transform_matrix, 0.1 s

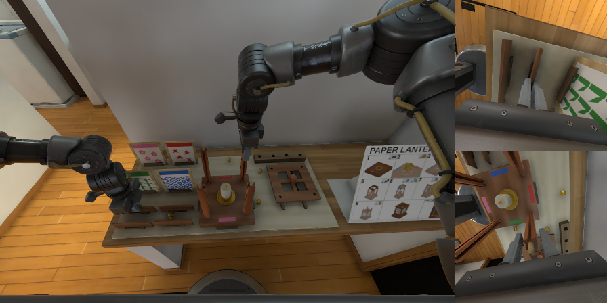R 514 -66 226, 0 0 -100, 100 5 0, 34. L 394 331 52, 0 0 -100, 100 4 0, 4. Base. Head 0 48. Camera 129 -8 658, 67 0 -74, 0 -100 -1
right matrix: -0.054 0.999 -0.001 0.514 0.999 0.054 0.000 -0.066 0.000 -0.001 -1.000 0.226; gripper: 0.034
left matrix: -0.045 0.999 0.001 0.394 0.999 0.045 -0.001 0.331 -0.001 0.001 -1.000 0.052; gripper: 0.004
base: 0.000 0.000 0.000
head: 0.000 0.836

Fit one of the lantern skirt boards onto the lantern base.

right matrix: -0.054 0.999 0.000 0.514 0.999 0.054 0.000 -0.067 0.000 0.000 -1.000 0.250
left matrix: -0.044 0.999 0.001 0.394 0.999 0.044 -0.002 0.331 -0.002 0.001 -1.000 0.075; gripper: 0.000
